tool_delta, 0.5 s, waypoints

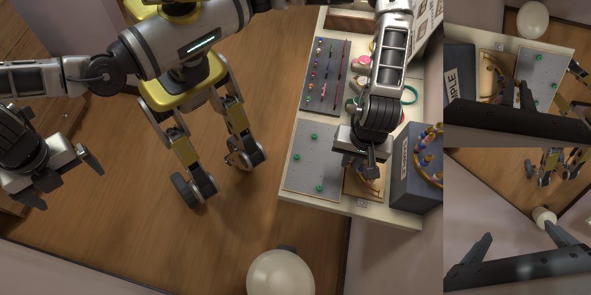R -340 541 222, 0 100 0, 82 0 57, 110. L 247 717 330, 0 100 0, -94 0 33, 12. Base. Camera 812, -8 88 47, 100 9 0

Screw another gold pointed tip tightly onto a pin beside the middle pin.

R500500500 L486468487501500386496 B500500500
